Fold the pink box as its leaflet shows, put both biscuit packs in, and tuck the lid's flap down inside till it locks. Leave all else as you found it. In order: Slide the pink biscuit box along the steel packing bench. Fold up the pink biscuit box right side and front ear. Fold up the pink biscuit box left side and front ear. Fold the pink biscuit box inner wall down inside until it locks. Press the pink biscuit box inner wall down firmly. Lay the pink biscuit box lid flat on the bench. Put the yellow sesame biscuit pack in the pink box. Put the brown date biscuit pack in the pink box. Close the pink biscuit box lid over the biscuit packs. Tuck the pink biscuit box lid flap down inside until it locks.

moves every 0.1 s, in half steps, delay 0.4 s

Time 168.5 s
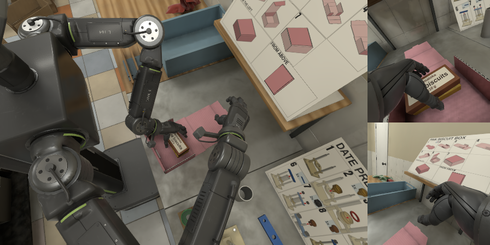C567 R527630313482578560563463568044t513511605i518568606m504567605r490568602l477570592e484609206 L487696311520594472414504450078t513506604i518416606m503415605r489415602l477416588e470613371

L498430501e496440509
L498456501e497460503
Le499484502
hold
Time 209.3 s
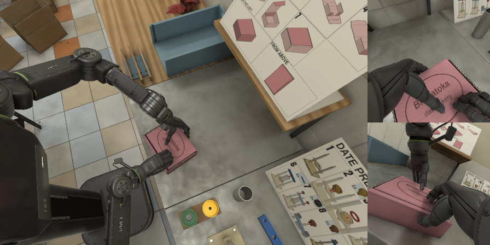C567 R474691294524586544583458537046t512508604i517568605m504565605r489566602l477571592e442674190 L489690310492584447415466459080t512510603i518411604m503411606r490410602l476412586e409641366

Rt501507500
Rt501507499
R498500501t501507499 L498498499
R498502501t501507499
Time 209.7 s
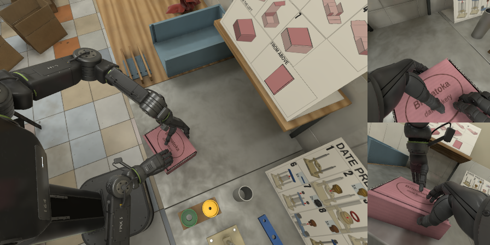C567 R474690294524586544583458537048t512508605i517568605m503567605r489567602l477571592e442674190 L489690310492584447415466459080t512510603i518411604m503411606r490410602l476412586e409641366

L500498500
R500502500
R500502500t501507499 Li500503501
L502498499m501500500
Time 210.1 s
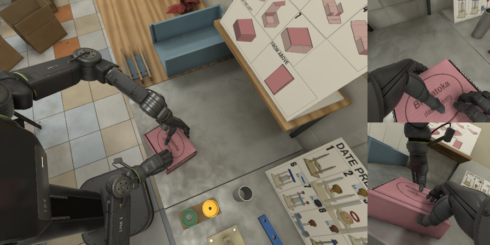C567 R474690294524586544583458537047t513509605i517568605m503569605r489569602l477571592e442674190 L489690310492584447415466459080t512510603i518411604m503411605r490410602l476412586e409641366

Li501502501
Rt501506500
Rt501505500 L500498500
Lm499500500
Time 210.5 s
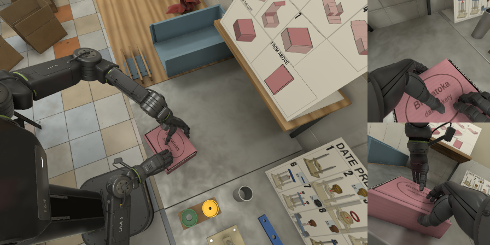C567 R474691294524586544583458537046t513510604i517568605m503569605r489569602l477571592e442674190 L489690311492584447415466459080t512510603i518412604m503411605r490410602l476412586e409641366

Rt501504500 L500498500
Li500502501
Rt501503500 Li500501501
Li499501500
hold
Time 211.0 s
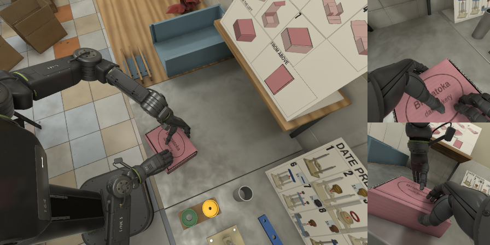C567 R474691294524586544583458537044t513512604i517568605m503569605r489569602l477571592e442674190 L490690311491584447415466459080t512510603i518412604m503411605r490410602l476412586e409641366

Rt501502500
L498500499
R498498499t500502500 Li500499500
R497498497 L498500501
L500500500
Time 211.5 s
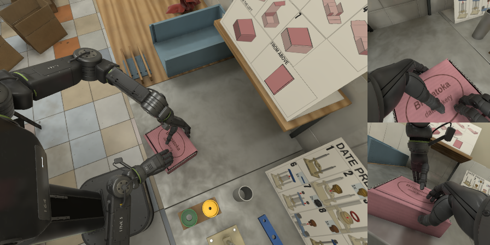C567 R474691294524586544583458537045t513511604i517568605m503569605r489569602l477571592e442674190 L490690311492584447415466459080t512510603i517413605m503411605r490410602l476412586e409641366

Li500499500
R498500499t500501500 L502498499
L502498499
R495500497 L502498501
hold
